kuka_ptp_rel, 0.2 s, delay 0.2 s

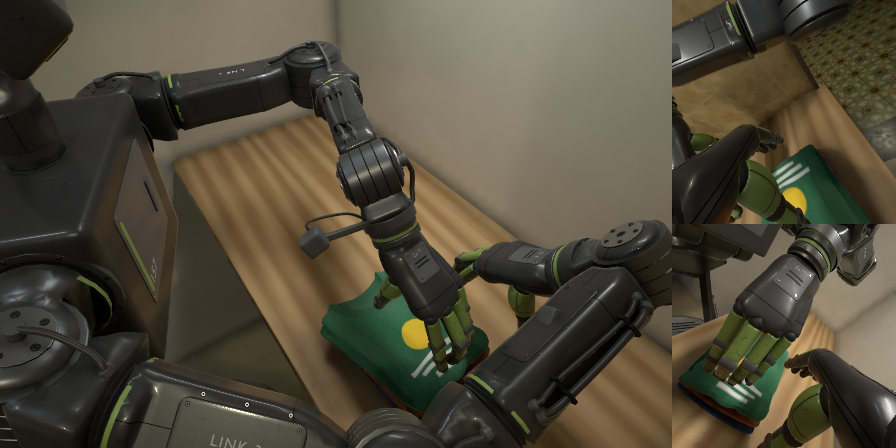R joints 74 25 -51 59 104 -106 -80, 522 -136 154, -3 8 -100, -47 88 9, 96, tips 15 -13 123, 21 106 124, 4 106 125, -13 107 121, -28 103 103. L joints 93 7 -89 97 75 -63 34, 413 -142 149, -2 7 -100, -50 86 7, 96, tips 15 12 123, 21 -106 124, 4 -106 125, -13 -106 122, -28 -104 102. Torso joints 365. Base. Camera 275 -462 661, 11 73 -68, 98 -19 -5

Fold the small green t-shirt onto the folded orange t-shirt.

R: PTP_REL {A1 0.73, A2 1.06, A3 -0.75, A4 2.08, A5 1.07, A6 0.86, A7 2.57}
L: PTP_REL {A1 0.39, A2 5.98, A3 0.99, A4 6.74, A5 0.09, A6 -0.70, A7 1.32}
SET_torso({t1 1.4})
